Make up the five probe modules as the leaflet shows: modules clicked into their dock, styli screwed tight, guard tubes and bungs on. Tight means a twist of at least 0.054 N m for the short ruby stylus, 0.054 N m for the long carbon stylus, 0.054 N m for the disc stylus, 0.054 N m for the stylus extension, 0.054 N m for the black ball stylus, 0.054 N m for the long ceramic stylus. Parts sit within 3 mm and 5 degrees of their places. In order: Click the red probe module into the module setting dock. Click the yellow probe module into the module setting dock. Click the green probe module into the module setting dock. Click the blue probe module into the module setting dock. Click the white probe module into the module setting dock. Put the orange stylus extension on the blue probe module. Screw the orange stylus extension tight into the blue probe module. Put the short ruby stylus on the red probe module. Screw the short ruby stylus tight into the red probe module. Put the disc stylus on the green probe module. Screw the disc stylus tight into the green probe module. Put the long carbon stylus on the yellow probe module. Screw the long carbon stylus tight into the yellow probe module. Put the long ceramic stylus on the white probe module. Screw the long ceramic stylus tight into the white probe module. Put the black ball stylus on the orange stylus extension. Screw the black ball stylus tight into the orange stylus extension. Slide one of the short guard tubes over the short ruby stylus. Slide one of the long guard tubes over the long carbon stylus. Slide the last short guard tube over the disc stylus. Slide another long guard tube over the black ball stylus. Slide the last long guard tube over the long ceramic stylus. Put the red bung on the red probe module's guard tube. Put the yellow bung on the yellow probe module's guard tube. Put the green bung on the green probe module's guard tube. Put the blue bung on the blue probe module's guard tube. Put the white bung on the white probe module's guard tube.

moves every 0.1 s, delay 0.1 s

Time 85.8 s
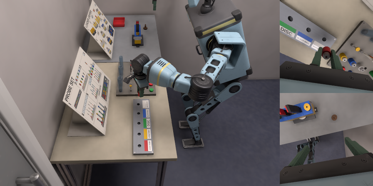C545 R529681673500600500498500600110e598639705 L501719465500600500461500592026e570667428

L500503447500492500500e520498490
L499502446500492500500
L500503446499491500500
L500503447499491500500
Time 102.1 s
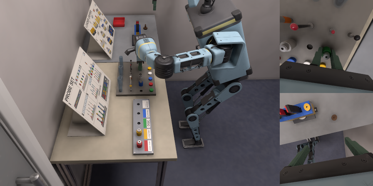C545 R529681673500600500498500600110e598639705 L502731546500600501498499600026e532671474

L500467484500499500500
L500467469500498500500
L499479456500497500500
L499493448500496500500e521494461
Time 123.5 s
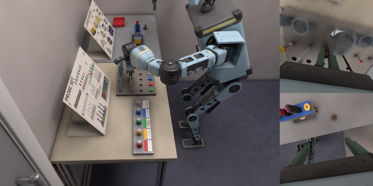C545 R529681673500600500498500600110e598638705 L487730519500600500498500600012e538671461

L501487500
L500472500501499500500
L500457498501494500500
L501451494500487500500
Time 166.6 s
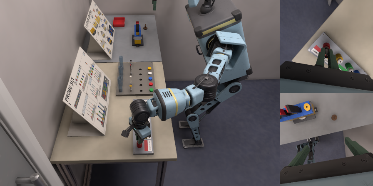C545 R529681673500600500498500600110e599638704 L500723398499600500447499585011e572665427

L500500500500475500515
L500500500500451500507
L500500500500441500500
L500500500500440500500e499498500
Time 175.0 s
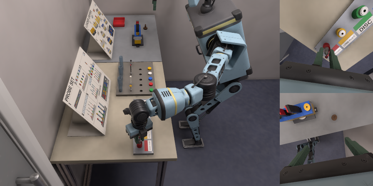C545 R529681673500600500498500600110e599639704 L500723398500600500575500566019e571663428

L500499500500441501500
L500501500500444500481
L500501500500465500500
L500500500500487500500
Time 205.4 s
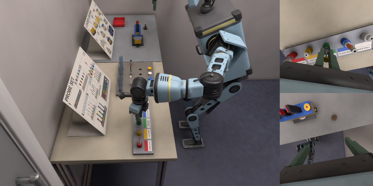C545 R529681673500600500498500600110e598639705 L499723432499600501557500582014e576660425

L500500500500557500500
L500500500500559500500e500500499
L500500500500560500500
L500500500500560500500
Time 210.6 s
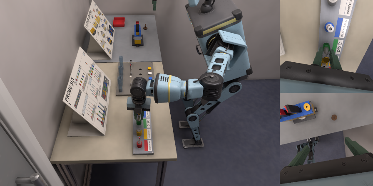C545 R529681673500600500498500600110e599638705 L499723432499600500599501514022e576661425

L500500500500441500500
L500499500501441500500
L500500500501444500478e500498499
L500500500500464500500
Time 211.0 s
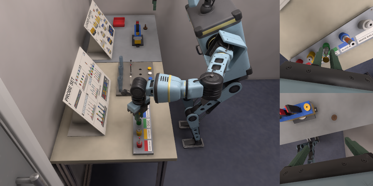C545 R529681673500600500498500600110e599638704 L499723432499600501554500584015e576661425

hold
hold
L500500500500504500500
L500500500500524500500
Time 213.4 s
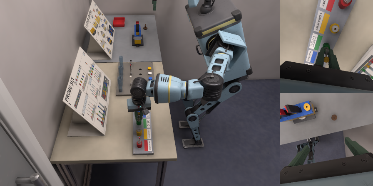C545 R529681673500600500498500600110e598639705 L499723432499600500400499507014e577662425

L500500500499559500500
L500500500499560500500e499498500
L500500500500560500500
L500500500500560499500
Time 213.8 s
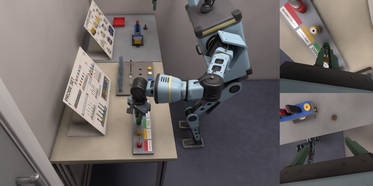C545 R529681673500600500498500600110e598639705 L499723432499600501442499581014e577662425

L500500500499556500500
L500500500500535500500
L500500500500513500500
hold
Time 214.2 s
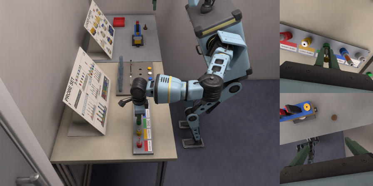C545 R529681673500600500498500600110e598639705 L499723432499600501492499600014e577663425

hold
L500500500500475500515
L500500500500451500508e499496500
L500500500500441500500
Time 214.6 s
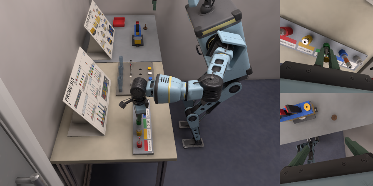C545 R529681673500600500498500600110e598639705 L499723432499600500458499591022e577663425

L500499500500440500500
L501500500500440500500
L500500500500441500500
L500501500500441500500e499498500
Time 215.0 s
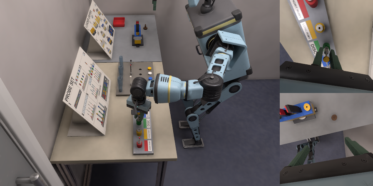C545 R529681673500600500498500600110e598639705 L499723432499600500403499525022e576663425

L500500500500440500500
L500499500500440501500
L500500500500441500500e499499500
L500501500500441500500
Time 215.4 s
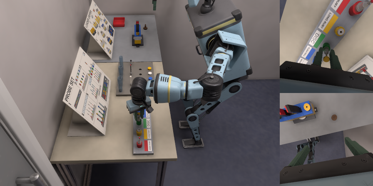C545 R529681673500600500498500600110e598639705 L499723432500600500419500441022e576662425

L500500500500440501500
L500500500500440501500e501498499
L500500500500441500500
L500500500500441500500
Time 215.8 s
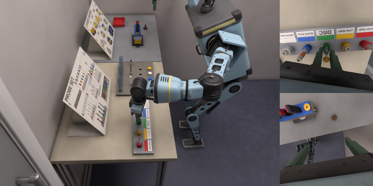C545 R529681673500600500498500600110e598639705 L499723432499600500494500400022e576662425

L500500500500440500500e500498499
L500500500500440500500
L500500500500440500500
L500500500500441500500e500499499
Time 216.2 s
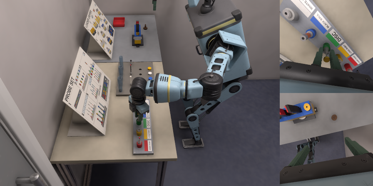C545 R529681673500600500498500600110e598639705 L499723432500600500573500432022e576661425

L500500500500441501500
L500500500500441501500
L500500500500440500500e500498500
L500500500500440500500
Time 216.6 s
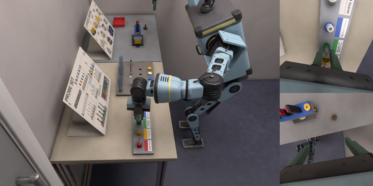C545 R529681673500600500498500600110e598639705 L499723432499600500599501514022e576661425

L499500500500440500500
L500501500501440500500e499498500
L500499500500445500478
L500499500500465500500
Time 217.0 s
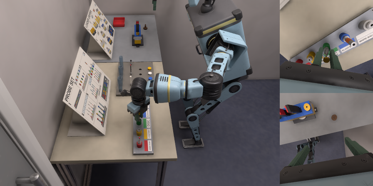C545 R529681673500600500498500600110e598638705 L499723432499600500554500584020e576660426

hold
hold
L500501500500504500500
L500501500500524500500
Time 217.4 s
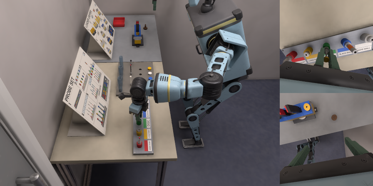C545 R529681673500600500498500600110e598638705 L499723432499600500546500589014e576660426

L500501500500547500500
L500501500500558500500e500500499
L500501500500560500500
L500501500500559500500
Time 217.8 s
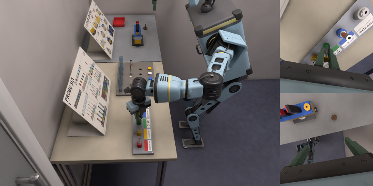C545 R529681673500600500498500600110e598638705 L499723432499600500595501532014e576661425

L500501500500559500500
Re500500499 L500501500500560500500e500499500
L500501500500560500500
L500501500500559500500
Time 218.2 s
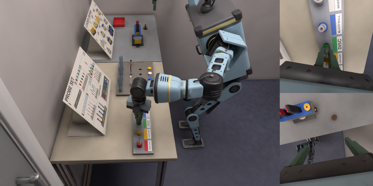C545 R529681673500600500498500600110e598639705 L499723432499600500585501447014e576661425

L500501500500560500500
L500501500500560500500e500499499
L500501500499560500500
L500501500499560500500
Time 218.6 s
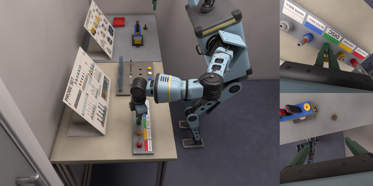C545 R529681673500600500498500600110e598638705 L499723432499600500512500401014e576661425

L500501500500559500500
L500501500500559499500
L500501500500560499500e499499500
L500501500500560500500
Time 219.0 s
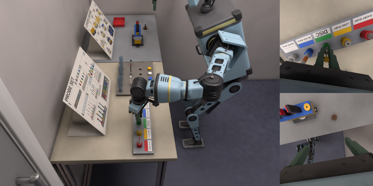C545 R529681673500600500498500600110e598638705 L499723432499600500431499427014e576662425

L500501500500559500500
L500501500500559500500
L500501500500560499500e499499500
L500501500500560500500
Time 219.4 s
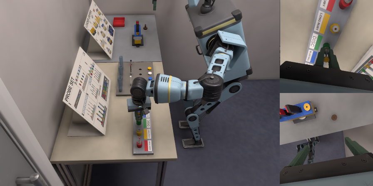C545 R529681673500600500498500600110e598639705 L499723432499600500400499507014e576662425

L500501500500560500500
L500501500500560500500
L500501500500559499500e500499500
L500501500500559500500
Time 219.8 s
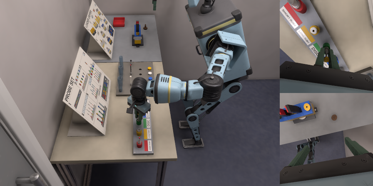C545 R529681673500600500498500600110e598639705 L499723432499600500442499581014e577663425

L500501500500556500500
L500501500500535500500
L500501500500513500500
hold
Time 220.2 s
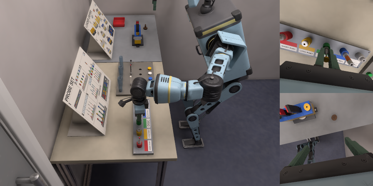C545 R529681673500600500498500600110e598639705 L499723432499600500492500600014e577663425

hold
L500501500500475500514
L500501500500450500508e499496500
L499500500500441500500
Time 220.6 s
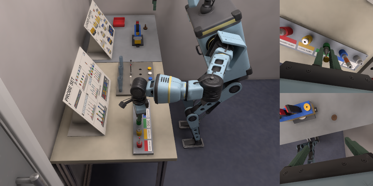C545 R529681673500600500498500600110e598639705 L499724432499600500458500591022e577663425

L499499500500442500500
L500500500500442500500
L500500500500442500500
L500500500500443500500e500498500
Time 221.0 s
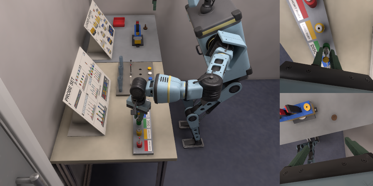C545 R529681673500600500498500600110e598639705 L499723432500600500404500527022e576663425

L500500500500443501500
L500499500500443501500
L501500500500442500500e500497499
L500500500500442500500
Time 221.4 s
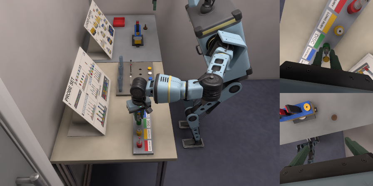C545 R529681673500600500498500600110e598639705 L499723432500600500416500446022e576662425

L499500500500443500500
L500500500500443500500
L500500500500443500500
L500500500500443500500e501497499
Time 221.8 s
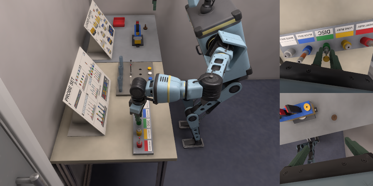C545 R529681673500600500498500600110e598639705 L499723432500600500485500401022e576662425

L500500500500442500500
L500500500500442500500
L500501500500441500500
L500500500499440500500e500498499
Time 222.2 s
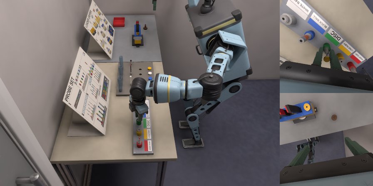C545 R529681673500600500498500600110e598639705 L499724432500600501566501425022e576662425

L500500500499440500500
L500500500500440500500
L500500500500440500500e500498499
L500500500500440500500
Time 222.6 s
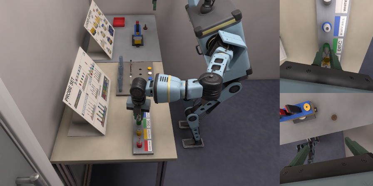C545 R529681673500600500498500600110e598638705 L499724432500600500600500504022e576661426

L500500501500440500500
L500501500500449500492e500498500
L500500500500472500500
L500499500500491500500
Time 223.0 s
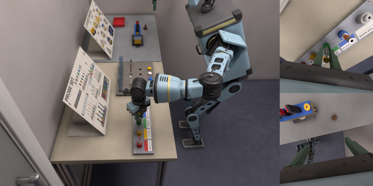C545 R529681673500600500498500600110e599638705 L499723432500600500575500566015e576660426

L500500500500499500494
L500500500
L500500500500500500494
L500500500500510500500
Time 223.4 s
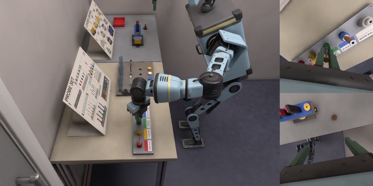C545 R529681673500600500498500600110e599638705 L499723432500600500574500567014e576660426

L500500500500532500500
L500500500500551500500
L500500500500559500500
Re500500499 L500500500500561500500e500499500
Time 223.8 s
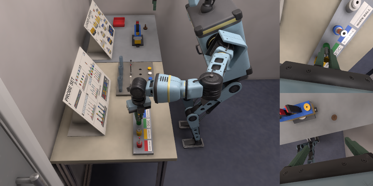C545 R529681673500600500498500600110e599638705 L499723432500600500600500509014e576661425

L500501500500560500500
L500501500500560500500
L500501500500560500500
L500501500500560500500e500500499
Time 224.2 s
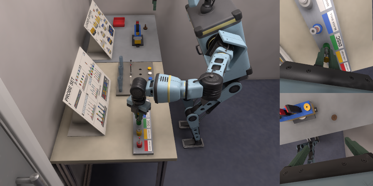C545 R529681673500600500498500600110e599638704 L499723432500600500569500428014e576662425

L500501500500561500500
L500501500500560500500
L500501500500559500500
L500501500500558499500e499499500
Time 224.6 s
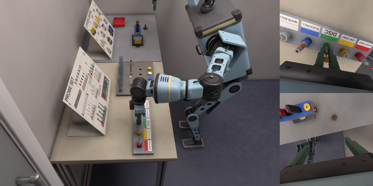C545 R529681673500600500498500600110e599638704 L499724432499600500488500401014e576662425

L500501500500557499500
L500501500500557500500
L500501500501558500500
L500501500500558500500e499498499
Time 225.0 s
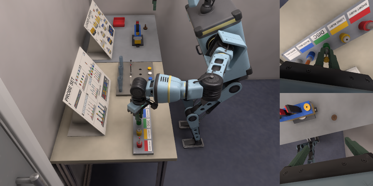C545 R529681673500600500498500600110e599638704 L499724432499600500418499443014e576663425

L500501500500558500500
L500501500500558500500
L500501500500557499500
L500501500500557499500
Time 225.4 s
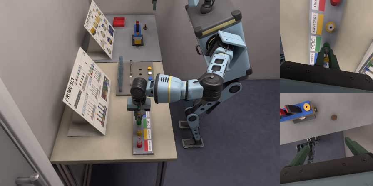C545 R529681673500600500498500600110e599638704 L499724432499600500403499524014e576663425

L500501500500558500500e499499500
L500502500500558500500
L500502500500558500500
L500502500500558500500
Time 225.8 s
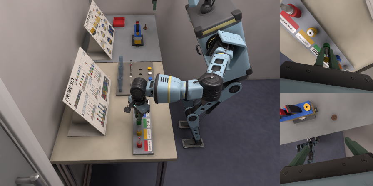C545 R529681673500600500498500600110e599638704 L499724432500600500455499589014e576663425

L500501499500543500500
L500501500500520500500
hold
hold
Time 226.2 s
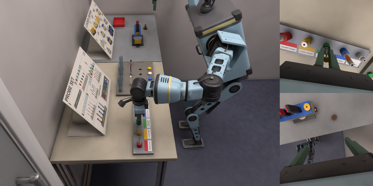C545 R529681673500600500498500600110e599638704 L499724432499600501492499600014e576663425

L500501500500500500514
L500501500500500500511
hold
hold
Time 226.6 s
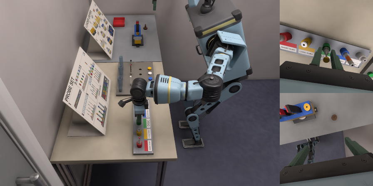C545 R529681673500600500498500600110e599638704 L499724432500600501492499600025e576663425

L500497500
L499485500
Re501500500 L499471500e500489501
L500458502e499484502
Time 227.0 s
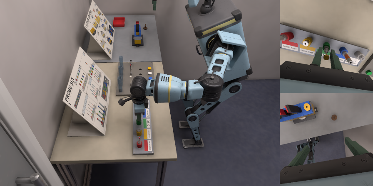C545 R529681673500600500498500600110e599638704 L499718432499600501492499600025e577661425

L499452508
L497457522
L495470536
L493485546500501500500
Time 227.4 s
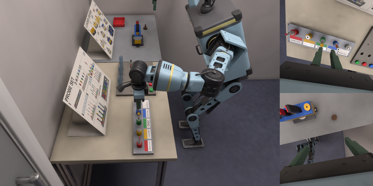C545 R529681673500600500498500600110e599638704 L498700441499600501492499600025e574655427

L493497551
L493503553500501499500e481494512
L493504554e480492514
L492504554500501500500e478493516
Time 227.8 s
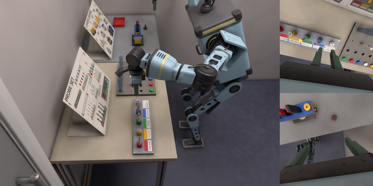C545 R529681673500600500498500600110e599638704 L495700463500600500493500600025e566653432

L493504554e476495518
L493503554501502500500e475493521
L493504554
L492504553
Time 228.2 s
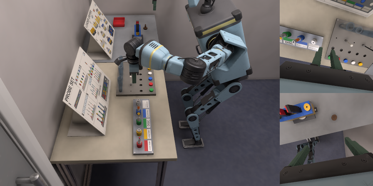C545 R529681673500600500498500600110e599638704 L492702487500600500495500600025e555650441

L493504553500501500500
L493503553
L493503554e476495533
L493504554501501500500e477496535
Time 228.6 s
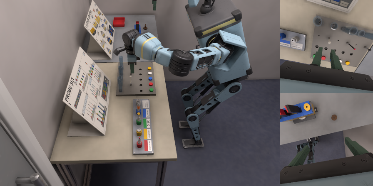C545 R529681673500600500498500600110e599638704 L489703510500600500496500600025e544649455

L492505552e479497536
L494512546e481504533
L495520538500501501500e485508527
L497528523
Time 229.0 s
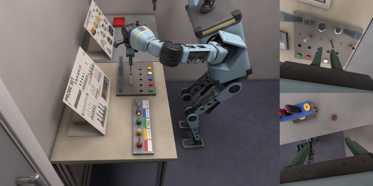C545 R529681673500600500498500600110e599638704 L487709530500600500497500600025e536650469

L498530510
L500529501
L500523500
L500513500
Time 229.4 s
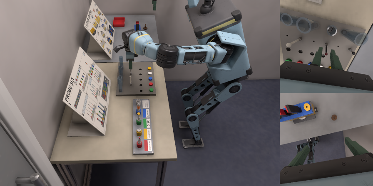C545 R529681673500600500498500600110e599638704 L486720532500600500497500600025e534656471

hold
hold
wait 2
L500502500
L500512499
